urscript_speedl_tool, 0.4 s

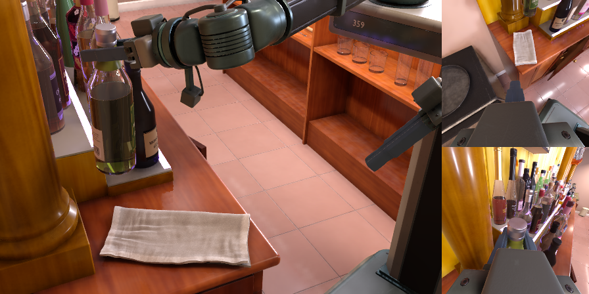R -193 273 722, -83 25 49, 51 0 86, 28. L 220 393 592, -65 76 5, 6 -1 100, 0. Camera 591, 0 53 85, 100 1 0

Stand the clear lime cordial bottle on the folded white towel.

speedl(in_tool([-0.046, 0.023, -0.175, -0.05, 0.00, 0.02]), a=5) # right
rq_move(196) # right
speedl(in_tool([0.000, 0.000, 0.000, 0.00, 0.00, 0.00]), a=5) # left
rq_move(254) # left
